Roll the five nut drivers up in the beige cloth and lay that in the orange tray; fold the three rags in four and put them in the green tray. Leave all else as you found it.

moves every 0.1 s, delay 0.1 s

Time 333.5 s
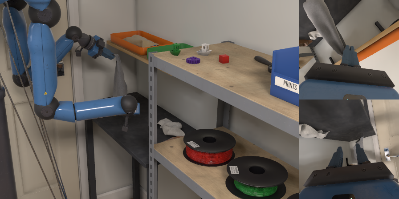C521 R474693700497552585400500496040e398657632 L453641754571557541506437578002e349657727

hold
hold
hold
hold
hold
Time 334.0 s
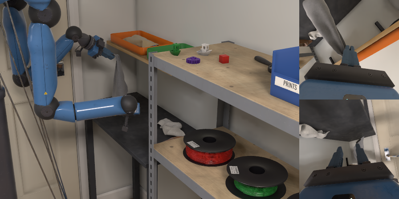C521 R474693700497552585400500496040e398657632 L453641754571557541506437578002e349657727

hold
hold
hold
hold
hold
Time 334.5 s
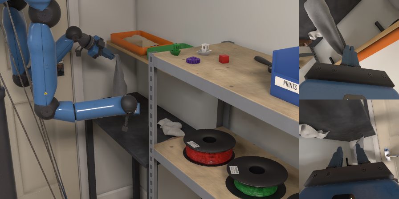C521 R474693700497552585400500496040e398657632 L453641754571557541506437578002e349657727

hold
hold
hold
hold
hold
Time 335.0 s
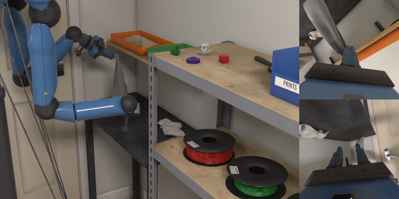C521 R474693700497552585400500496040e398657632 L453641754571557541506437578002e349657727

hold
hold
hold
hold
R500500500500500500510 L500500500500501500500
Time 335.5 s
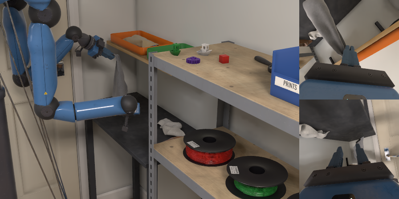C521 R474693700497552585400500496040e398657632 L453641754571557541506437578002e349657727

R500499501 L500500500500502500500
R499498501500499500500 L500499500500504500500
R499498501499498500500 L500499499500506500500
R500498502499497500500 L500500498500507499500
R500497503500497500500 L501500498500509499500
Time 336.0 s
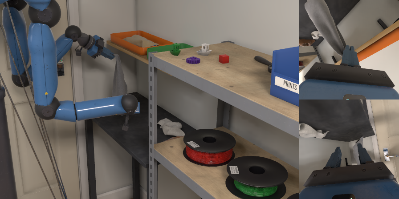C521 R474692701494553584400500493050e399657632 L453641753574557535513437577002e347657726

R499496503500497500500 L501500498500511500500
R499496503500497500500 L500499498500512500500
R499496503499497500500 L500499497500513500500
R499496502499496500500 L500500497500513500500
R500496502500496500500 L500500498500513500500
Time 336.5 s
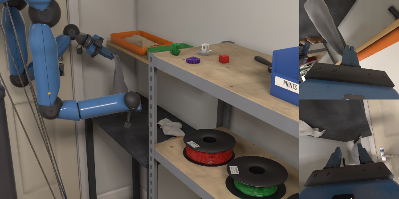C521 R473690702489554584401500487050e402657633 L453641752580557517530437572002e346657726

R500496503500496500500 L500500498500513500500
R499496503499496500500 L500500497500513500500
R499496503499497500500 L500500497500513500500
R499496503500497500500 L500499498500513500500
R499496503500496500500 L500499498500513500500
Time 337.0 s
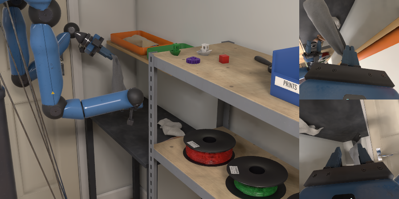C521 R473688704483554582402500480050e406657634 L453641751582557496547437562002e349657726

R500496503500496500500 L499500497500513500500
R500496503500496500500 L499500497500513500500
R499496503499496500500 L499500497500513501500
R499496503499497499500 L499500498500513501500
R499496503500497499500 L499500498500513500500
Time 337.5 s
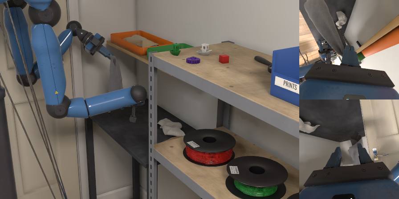C521 R472686706478555580404501473050e409657635 L453641749578558476561437548002e355657730

R499496503500496500500 L499500497500513500500
R499496502499496500500 L498500497500513500500
R499496502499496500500 L498499498500513500500
R500495503500497500500 L499500498500512500500
R500496503500497500500 L499500498500512500500
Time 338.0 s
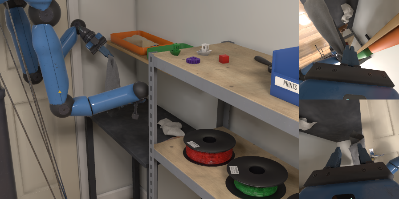C521 R472683707472556578406501466050e413657636 L452641748570557458571437532002e361656735

R499496503500496500500 L498499498500513500500
R499496503499496500500 L497499498500513501500
R500496503499496500500 L498500498500513501500
R500496502500497500500 L498500498500513500500
R499496502500497500500 L498500498500512500500
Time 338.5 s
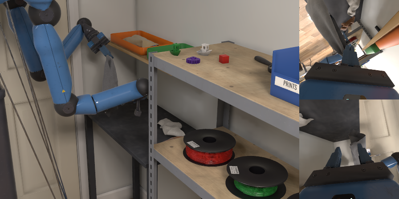C521 R472681709467557576408500460050e416656638 L451641747557558442577437513002e367654741

R499496502500497500500 L498500498500510500500
R500497502500498500500 L498500499500508500500
R500498501500498500500 L498499500500507500500
L499499499500505500500
R499499501500499500500
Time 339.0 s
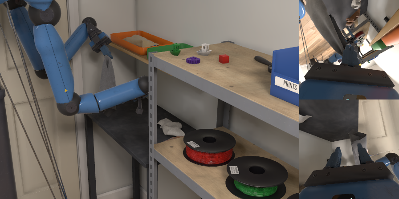C521 R472680710464557574410500456050e419656639 L450641746548557434578437502002e371653744

L499500500500501500500
L499500500
hold
hold
hold
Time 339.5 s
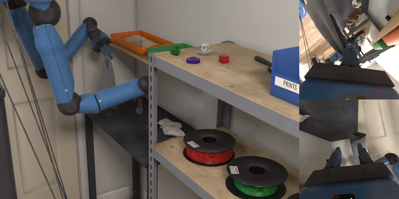C521 R472680710464557574410500456050e419656639 L450641746547557433578437501002e371653744

hold
hold
hold
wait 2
R500500502500498500500
R499501506500496500500
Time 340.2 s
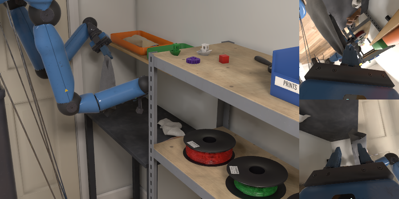C521 R472680710463557573411500455050e419656639 L450641746547557433578437501002e371653744

R499502511500494500500
R499503515499492500500
R499504517499491500500
R498504516500490500500
R498503512500493500500
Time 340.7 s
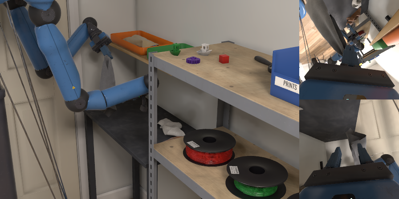C521 R471682718452557566419500441050e427653645 L450641746547557433578437501002e371653744

R499501507500496499500
R500500503
hold
hold
hold
hold
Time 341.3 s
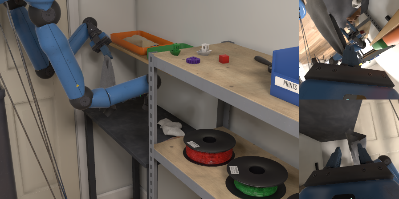C521 R471682720450557565421501438050e429653646 L450641746547557433578437501002e371653744

L500500500501501499500
L500499500502502498500
L501499500502503497500
L501500501503503496500
L501500501505505494500
L502500501506506493500
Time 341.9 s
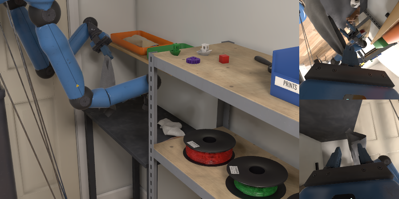C521 R471682720450557565421501438050e429653646 L451641747547558433574433495002e372653744

L503500501506507492500
L502500501506507490500
L502499502507508490500
L502499502507508490500
L502500501507508490500
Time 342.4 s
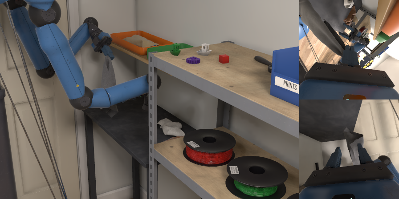C521 R471682720450557565421500438050e429653646 L452641748548558434559423476002e373652745

L502500501507507491500
L503500502507507491500
L503500502507508490500
L503499501507508490500
L502499501507508490500
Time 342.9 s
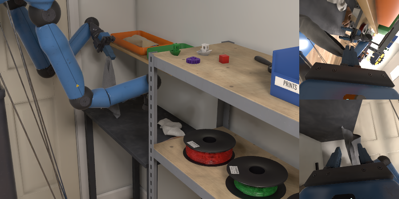C521 R471682720450557565421500438050e429653646 L454641748549557434539418458002e373652745

L502499502507508490500
L503499502506507490500
L503500501506507491500
L502500501506506492500
L501500501505505494500
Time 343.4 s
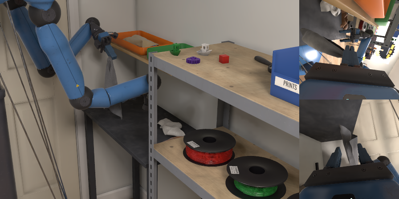C521 R471682720450557565421500438050e429653646 L455641749550556434517419444002e374652746

L501500500503504495500
L501499500502503496500
L500499500502502498500
hold
hold
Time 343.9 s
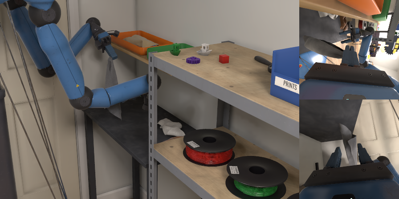C521 R471682720450557565421500438050e429653646 L456641749550556434508421439002e374652746

hold
hold
hold
hold
hold
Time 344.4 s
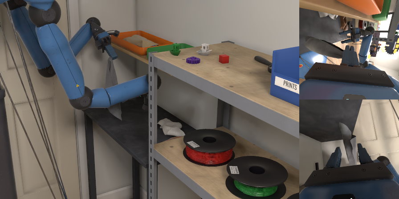C521 R471682720450557565421500438050e429653646 L456641749550556434508421439002e374652746

hold
hold
hold
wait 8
R498501503501499501476
R495503507502498502500
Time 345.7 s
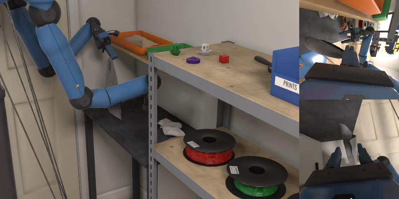C521 R470683721449557565422500438050e429653646 L456641749550556434508421439002e374652746

R492505512503496503500
R490507516505494505500
R488508519506494506500
R487509520506494506500
R488509519506494505500
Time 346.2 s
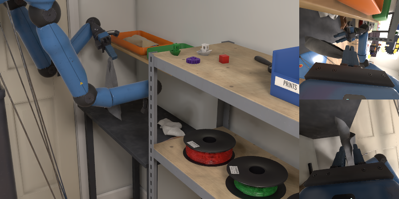C521 R465687730437545564429499430026e434650651 L456641749550556434508421439002e374652746

R489508517505495505500
R492505512504496503500
R495503507503497502500
R497501503
hold
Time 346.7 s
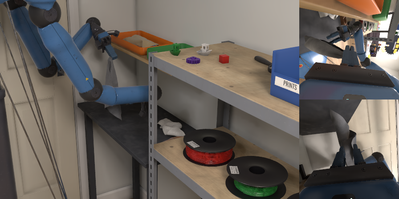C521 R461690736431537562434500425026e438648656 L456641749550556434508421439002e374652746

hold
R500500500
R500501500
R497502498
R494504496
R492506499
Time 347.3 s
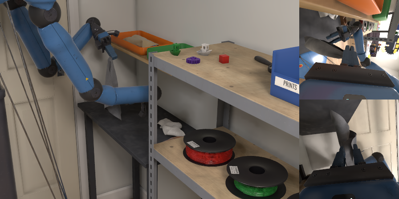C521 R460690735431537562434500425026e436648655 L456641749550556434508421439002e374652746

R491506504
R491505506
R491504507
R493503506
R496502504
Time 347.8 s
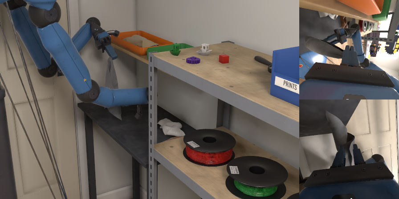C521 R455693738431537562434500425026e434649656 L456641749550556434508421439002e374652746

hold
hold
hold
R499500500500500500491
hold
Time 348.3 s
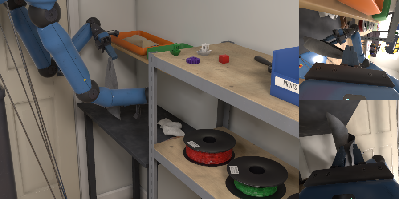C521 R455694739431537562434500425026e434649656 L456641749550556434508421439002e374652746

R500499500
hold
R500500500500500500492
R500500500
R500499500500500500497
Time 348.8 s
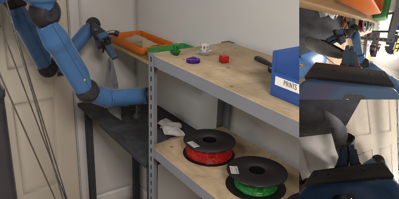C521 R455694739431537562434500425008e434649656 L456641749550556434508421439002e374652746

hold
R500500500500500500497
hold
hold
hold
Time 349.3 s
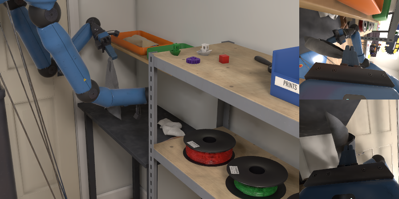C521 R455694739431537562433500425002e434649656 L456641749550556434508421439002e374652746

hold
hold
hold
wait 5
R499499499501501499500 L499500501500499499500
R499498499501502497500 L498501501501498499500
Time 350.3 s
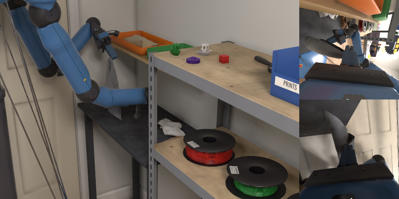C521 R455694739431537562433501426002e434649656 L455641750551556435508421439002e374652746

R500496498501504495500 L496501501501497499500
R500495497502506493500 L495502501501495498500
R499495497504508491500 L493503502502493498500
R499493497504510489500 L492503503503492498500
R500491496504511488500 L492504504503491497500
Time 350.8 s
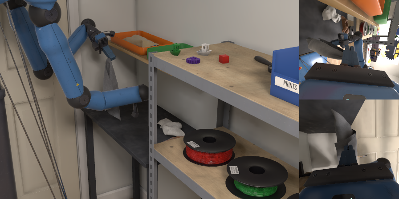C521 R455691737446544572425515435002e423654647 L453642751559556443512423437002e367654742

R500491496505511488500 L491505504502491497500
R500491496505511488500 L491504504502491497500
R500491495505511487500 L491504504503491497500
R500491495505511487500 L491504504503490497500
R500490495504511487500 L491504504503490497500
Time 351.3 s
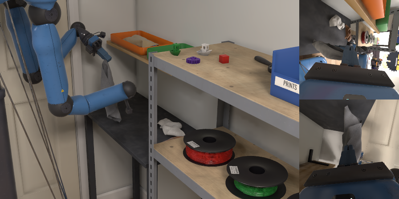C521 R455686735474547584420539454002e407657636 L448645753572555457520425437002e357657733

R501490495504511487500 L491505505503490498500
R501490496503511488500 L491505505502490498500
R501490496501510488500 L492505506503489498500
R501489496499510488500 L493506507503488498500
R501489496497511488500 L493507507503488499500
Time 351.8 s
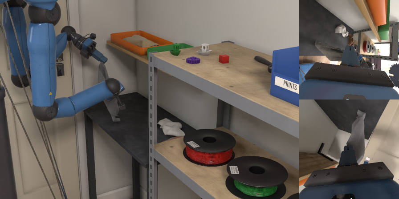C521 R455680732503548588424559471002e396657626 L443648757581554476530427438002e346657723

R501489497495511488500 L493508508503487499500
R501489497493510488500 L493508509503486499500
R502488497492510488500 L493508509503486500500
R502488498492511489500 L493509509503486500500
R502488498493511489500 L493509510503486500500
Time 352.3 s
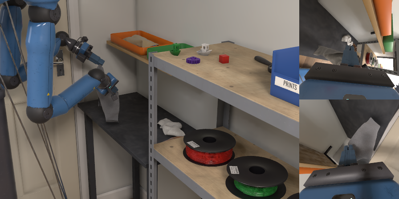C521 R456674731532555577434571476002e395656619 L439653761585553501544430444002e335655714

R502488497493510488500 L493509510503486500500
R502487496492510488500 L492508510503486499500
R502487496492511488500 L492508509503486499500
R502487496492511488500 L492508509503486500500
R502487497492510489500 L492508509502486500500
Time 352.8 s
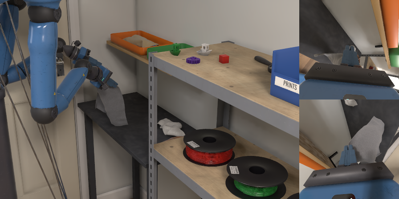C521 R457667729558555560447581477002e400656620 L435657767581552526558433454002e324652709

R502488497493510490500 L492508509502487499500
R501489497494509491500 L494506507502489500500
R500491497495507492500 L495505505502492500500
R500494498497504495500 L496503504502494500500
R501496499498502497500 L497502502501496500500
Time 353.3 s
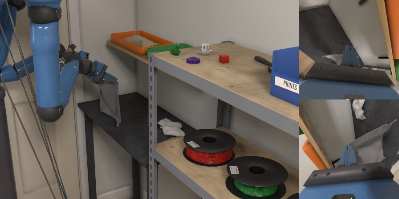C521 R457661727574550545456586475002e403657625 L432661771575550543565434463002e318650711

L499500501
hold
hold
L500500500
hold
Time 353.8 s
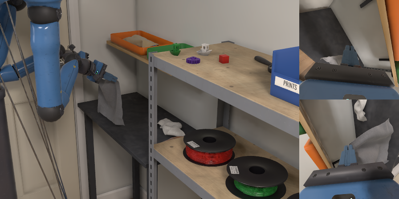C521 R457661727575550544457587475002e403657626 L432661771575550544565434463002e318650711

hold
hold
hold
hold
hold
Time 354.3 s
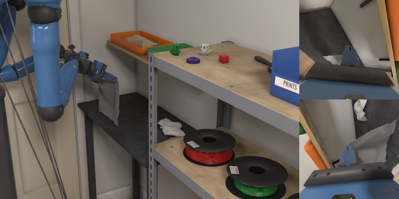C521 R457661727574550544457587475002e403657626 L432661771575550544565434463002e318650711

hold
hold
hold
hold
hold
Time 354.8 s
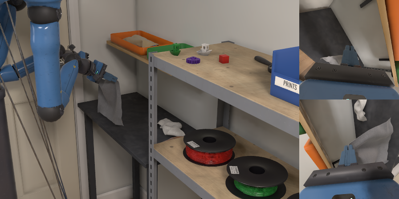C521 R457661727574550544457587475002e403657626 L432661771575550544565434463002e318650711

hold
hold
hold
hold
hold
